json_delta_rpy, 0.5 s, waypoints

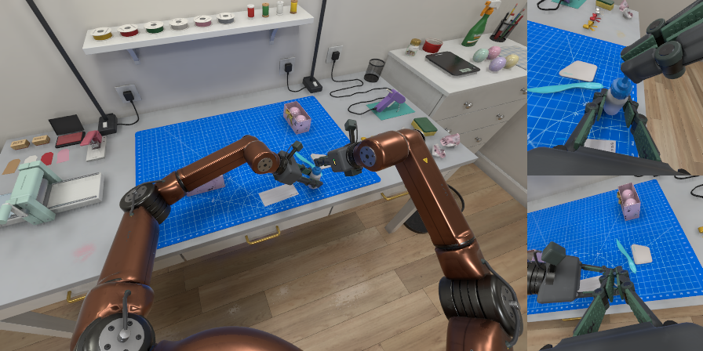R 771 94 902, 40 49 -77, 77 -64 0, 8. L 775 102 799, 51 -57 -64, -74 -67 0, 35. Camera 222 34 1489, 55 27 -79, 44 -90 0

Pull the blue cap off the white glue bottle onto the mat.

{"right": {"position": {"x": -0.8, "y": -0.6, "z": 28.4}, "grip": 0.00}, "left": {"position": {"x": -0.1, "y": -0.2, "z": 0.3}, "rotation": {"roll": 0.0, "pitch": -0.1, "yaw": 0.0}, "grip": 0.22}}
